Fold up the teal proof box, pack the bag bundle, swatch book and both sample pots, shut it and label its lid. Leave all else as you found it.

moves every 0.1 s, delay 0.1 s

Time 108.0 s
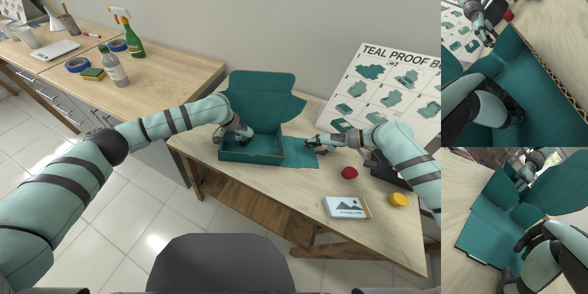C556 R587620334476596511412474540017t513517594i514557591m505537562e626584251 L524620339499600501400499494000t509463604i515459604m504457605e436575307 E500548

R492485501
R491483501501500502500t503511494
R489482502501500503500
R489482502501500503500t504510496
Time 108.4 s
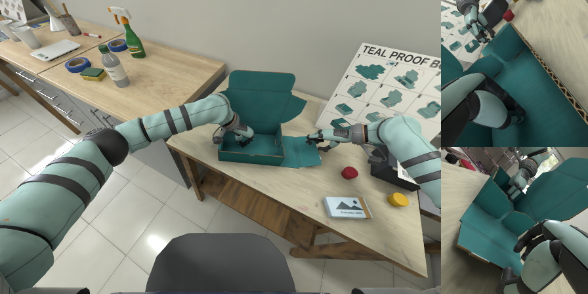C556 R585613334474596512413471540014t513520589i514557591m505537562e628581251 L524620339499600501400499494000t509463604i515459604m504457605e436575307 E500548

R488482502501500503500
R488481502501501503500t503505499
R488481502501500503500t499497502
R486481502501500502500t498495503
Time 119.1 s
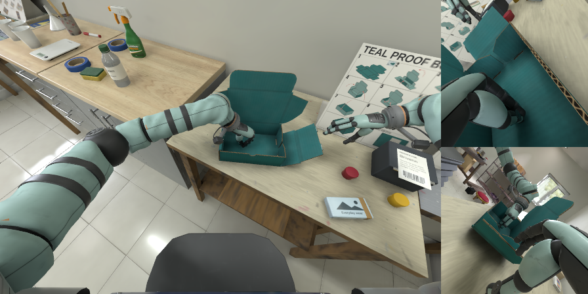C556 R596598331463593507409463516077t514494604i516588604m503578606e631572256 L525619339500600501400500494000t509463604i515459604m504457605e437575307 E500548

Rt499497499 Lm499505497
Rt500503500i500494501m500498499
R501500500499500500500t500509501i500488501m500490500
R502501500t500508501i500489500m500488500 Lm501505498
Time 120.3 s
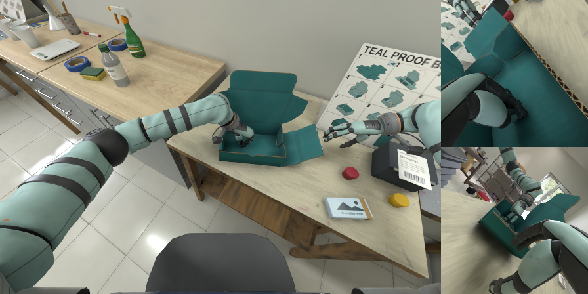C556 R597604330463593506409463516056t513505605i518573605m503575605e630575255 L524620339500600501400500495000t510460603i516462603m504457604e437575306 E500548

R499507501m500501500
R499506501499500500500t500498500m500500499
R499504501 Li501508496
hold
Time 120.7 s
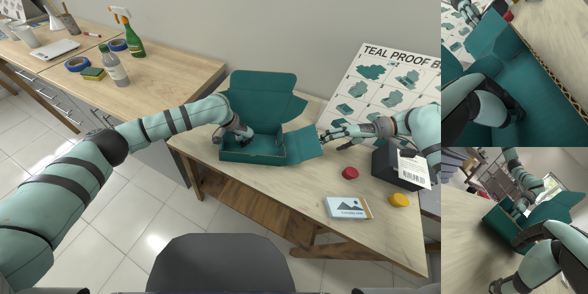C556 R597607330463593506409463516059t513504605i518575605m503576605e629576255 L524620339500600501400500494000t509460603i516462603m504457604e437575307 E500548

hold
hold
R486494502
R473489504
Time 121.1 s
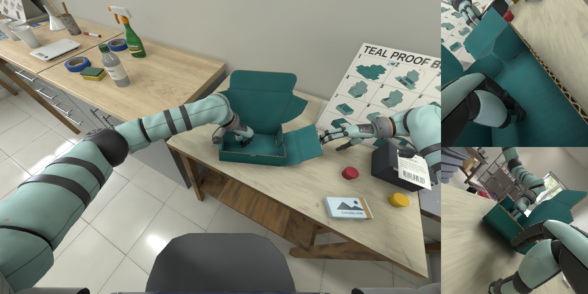C556 R594607331463593506409463516060t513503605i518575605m503576605e629577256 L524620339500600501400500494000t509460603i515462603m504457604e436575307 E500548

R472489504
R475490503
R477490503
R478489503m500500501
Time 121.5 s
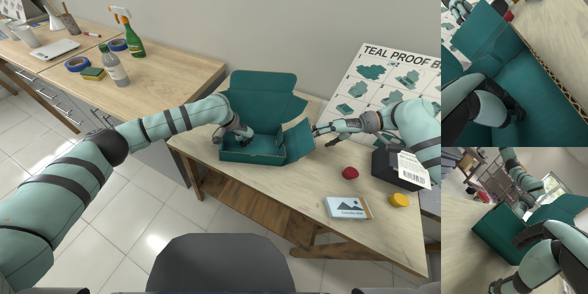C556 R583602332463593505408463516060t513503605i518575605m503575605e628577258 L524620339500600501400500494000t509460603i515462603m504457604e437575307 E500548

R476487503
R474486504
R477489504m500501500
R481492503
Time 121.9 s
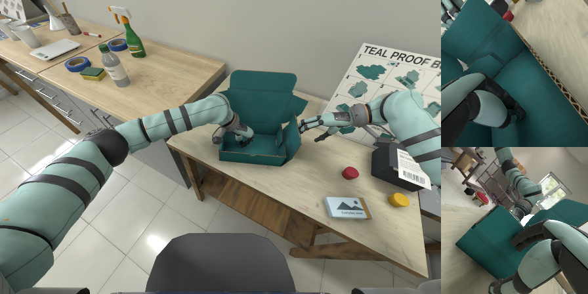C556 R572597333464593505408463516059t513503605i518575605m503575606e627577261 L524620339500600501400500494000t509460603i515462603m504457604e437575307 E500548

R484494502
R487495502m500502500
R488497502
R489500502
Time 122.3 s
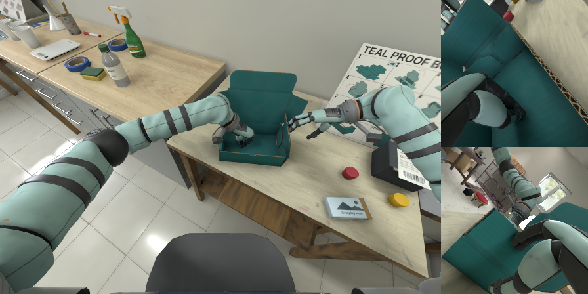C556 R566595334463593506409463516060t513503605i518575605m503575606e626577264 L524620339500600501400500494000t509460603i515462603m504457604e437575307 E500548

R489502501m500502499
R489503501i500501500m500501499
R489504502
R489505502m500499500
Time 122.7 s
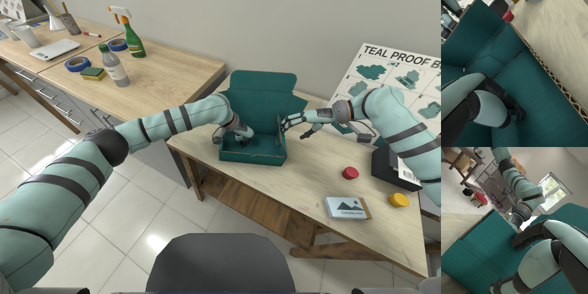C556 R561596335463593505409463516059t513503605i518573605m503577605e624579265 L524620339500600501400500494000t509460603i515462603m504457604e437575307 E500548

R489507502i500503500
R490508502i500504500
R491509502
R492510501i500504500
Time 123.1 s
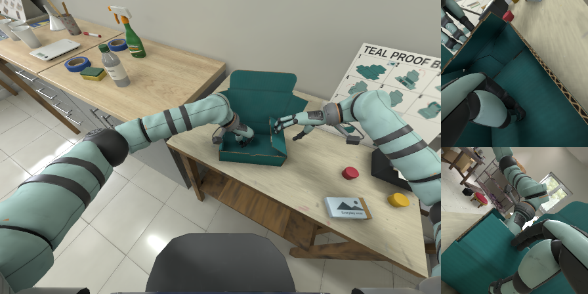C556 R556600335463593506409463516060t513503605i518575606m503576605e622582267 L524620339500600501400500494000t509460603i515462603m504457604e437575307 E500548

R493512501
R494512501
R496512501i500499500
R497512501t500502500m500498501
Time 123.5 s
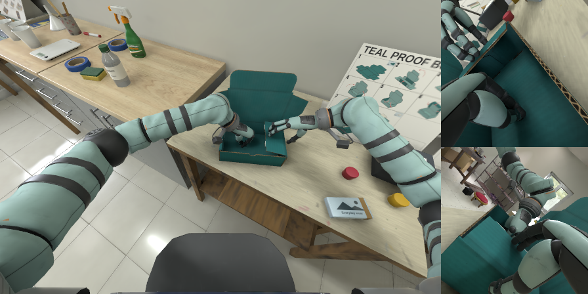C556 R554604335463593506409462516061t513503605i518578606m503575605e620584267 L524620339500600501400500494000t509460603i515462603m504457604e437575307 E500548

R498510501500500498500i500496500
R498508501500500496500t500503500i500499500m500499500
R499507501499500496500t500513499i500493500m500495499
R500507501499500496500t501517499i500491500m500494499
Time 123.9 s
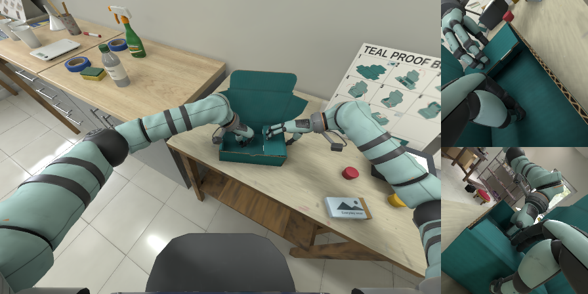C556 R553609336467594505407466516054t513507605i518574606m503573605e619586267 L524620339500600501400500494000t509460603i515462603m504457604e437575307 E500548

R501507501499500496500t500508500i500495500m500496500
R501507500499500496500t500505500m500496500
R500507500499500496500
R501507501499500496500t500506499i500497499m500495500
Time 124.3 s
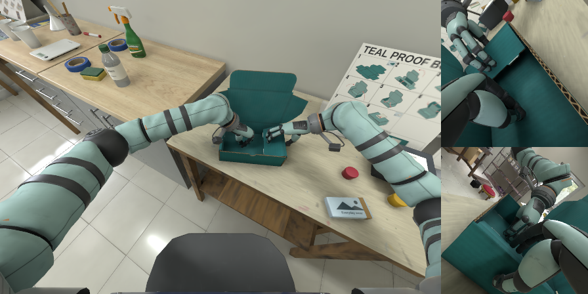C556 R554612336473596504405472517045t513511604i518570606m503569605e619585268 L524620339500600501400500494000t509460603i515462603m504457604e437575307 E500548

R502506501499500496500
R502505500499500497500t500506500i500496500
R502504500500500497500t500505500i500496500m500495500
R502504501500500496500t501505500
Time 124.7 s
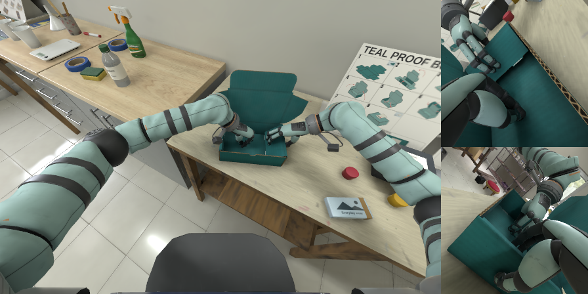C556 R554614335478597503404477517038t513515604i517566605m503566605e619584269 L524620339500600501400500494000t509460603i515462603m504457604e437575307 E500548

R502504501499500497500t501505500i500497500m500495500
R503503500499500497500t500505500i500497500
R503503500499500497500t500506499i500496500m500496500
R503503501499500497500t500507499i500495500m500495500
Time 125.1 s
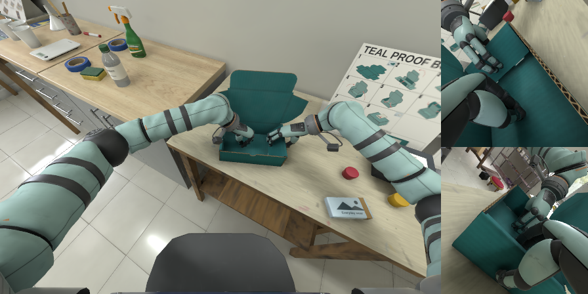C556 R555615335482598502403482517031t513519604i517563605m503563605e619583270 L524620339500600501400500494000t509460603i515462603m504457604e437575307 E500548

R503502501500500497500t500507498i500494499m500494499
R503502500500500497500t500507499i500494499m500494499
R503501500499501497500t500508499i500494499m500494499
R503501501t500508499i500494499
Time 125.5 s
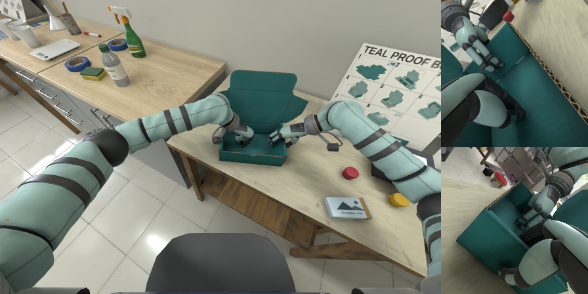C556 R557616335487599502402487518022t513524603i518558605m503559604e620582270 L524620339500600501400500494000t509460603i515462603m504457604e437575306 E500548

R503501501499500498500t501508498i500493499m500494499
R504500500499500497500t501509497i500491498m500492498
R504501500500500498500t501510497m500491498
R503501501t500510497i499490497
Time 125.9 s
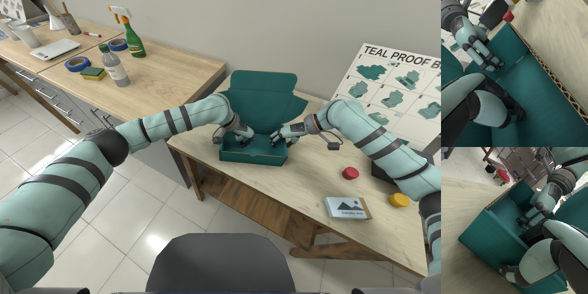C556 R557616335490599501402490518019t513526603i518558605m503559605e620581271 L525620339500600501400500494000t509459603i515462603m504457604e437575306 E500548

Rt500510497i499489497m501491498
Rt500512496
Rt501513496i500489497m501490497
Rt501514496i500488497m500490497
Rt501514495i500487496
R504501501t501515495m500489497
R504500501500500502500t501516494i499486496m500489496
R505499501500500505500t501517494i499485495m500488496
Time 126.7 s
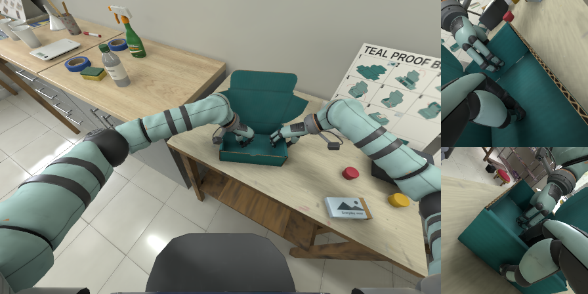C556 R557616335488599502402488517018t513527603i518557605m504558605e620581270 L525620339500600501400501495000t509459603i515462603m504457604e437575306 E500548

R505498500501501506500
R505497500501501506500t501518493i499484495
R504497500501500506500t502519492i499484494m501487495
R503496500501500506500
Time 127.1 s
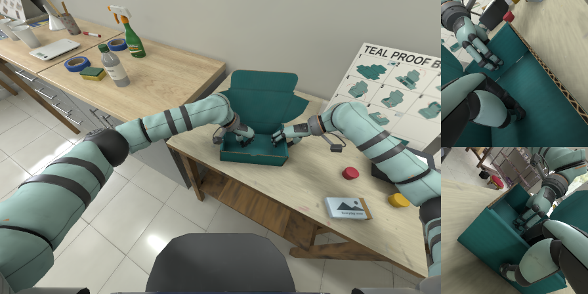C556 R558615335481598503403480517017t513528603i518557605m503558605e620583268 L525620339501600501400501495000t509459603i515462603m504456604e437575306 E500548

Rt502521491i499482493m501485494
hold
Rt502520492i500486495m500489496
Rt502520492
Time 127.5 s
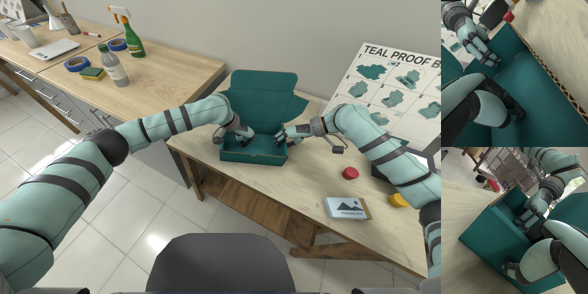C556 R558615335477597503404477517005t513531602i516548602m504549603e620584266 L524620339500600501400500495000t509459603i515462603m504456604e436575306 E500548

hold
Rt503522490i500488496m500492497
Rm500491497
R500496500500500501500
R500495500500500502500t502523490i499487495m500490496
R500495500501500503500
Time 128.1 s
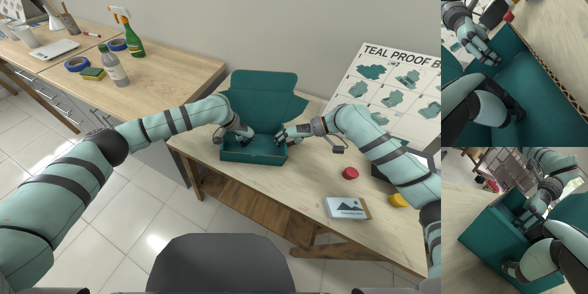C556 R558615335475597503405475517004t513531603i517548604m504549605e620584266 L524620338500600501400500495000t509459603i515462603m504456604e436575306 E500548

R500495500t503524489i499486494m500489495 L498511499
R500495500500500501500t503525488
hold
hold
R500502500501500506500t503524489
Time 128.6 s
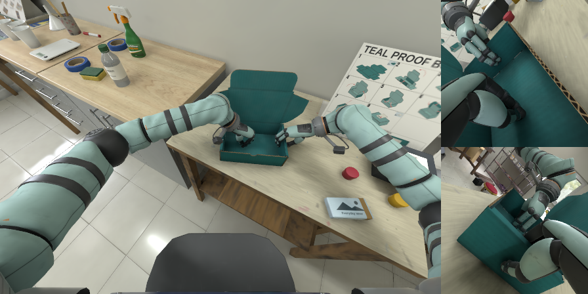C556 R558615335473596504405473517004t513531604i516548604m505548605e620585265 L525620339500600501400500495000t509459603i515462603m504456604e436575306 E500548

R500507500502500510500t502522491i501487495m499490495
R500508500501500507500t502521491i501489495
R499510500500500503500t502520492
R498512500t502518493i500489496m500491496
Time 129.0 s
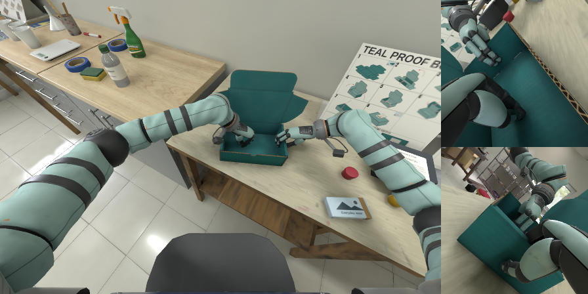C556 R558616336464593506408463516004t513531603i517548604m504549605e619588264 L524620339500600501400500495000t509459603i515462603m504456604e436575307 E500548

R498513500t502519492m500492497
R498515500i500489496
R498516500
R498516501t503517493
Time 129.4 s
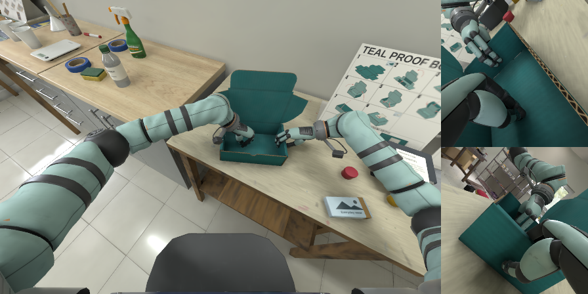C556 R559617336463593506409463516004t512533603i517549604m503550606e618589264 L525620340500600501400500494000t509459603i515462603m504456604e437575307 E500548

hold
Ri500489496
hold
R498513500t502513495i500492497m501494497 L498510500
R497507500t501504499i500497499m500498499 L498503500
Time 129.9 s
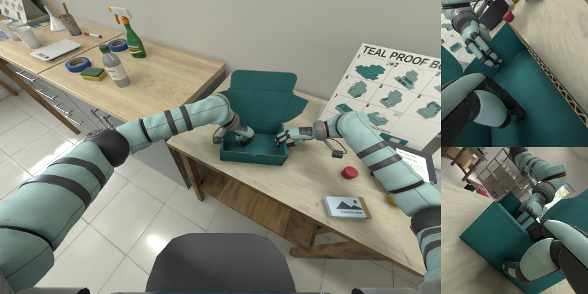C556 R559617336464593506408463516004t512533603i517549604m503550606e618589264 L525620340500600501400501494000t509459602i515462603m504456604e437575307 E500548

R497501500t500499500i500501500m500501500 L497493501
R497499500500500500500t500499500 L496478501t505492496i501502498m500502498
R498498499500500499500t500499500i500502500m500502500 L495463500t505500499i501499500m500503498
R499497497500500498500t500498500i500502500m500502500 L493455498t504514502i502488502m500494499
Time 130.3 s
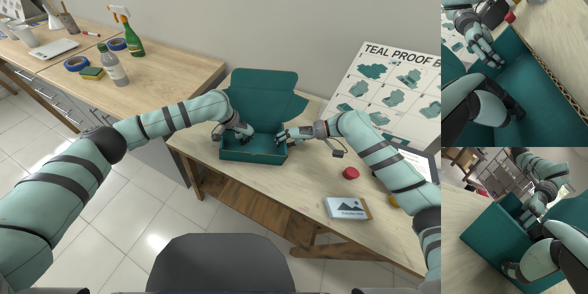C556 R558616335464593506408464517008t512530603i517551604m503551606e619588262 L523613338500600500400500495000t509458602i516461603m503454606e434570307 E500548

R499494497500500497500t500494500i500506500m500507499 L494451498t504518502i501484502m500489500
R498485498499500495500t500489501i500509501m500508500 L495450499t504521503i501480503m500484501
R498476499498500492500t500491501i500506501m500506500 L497451499t502524501i501480501m500483500
R498467500498500489500 L498451499t501522501i500478501m500482500
